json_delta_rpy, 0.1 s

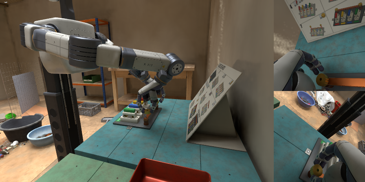R 532 -108 892, 1 0 -100, -100 -3 -1, 21, tips 16 28 124, 23 64 125, 7 64 125, -10 43 56, -22 41 51. L 511 112 863, -1 0 -100, -85 -52 1, 37, tips 15 -21 125, 23 -72 125, 6 -73 126, -10 -40 66, -21 -40 59. Base. Camera 734 -684 1138, -38 89 -25, 92 38 -5

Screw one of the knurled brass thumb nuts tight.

{"right": {"position": {"x": -3.9, "y": 4.8, "z": -3.8}, "rotation": {"roll": -0.2, "pitch": 0.0, "yaw": 7.5}, "grip": 0.06}}
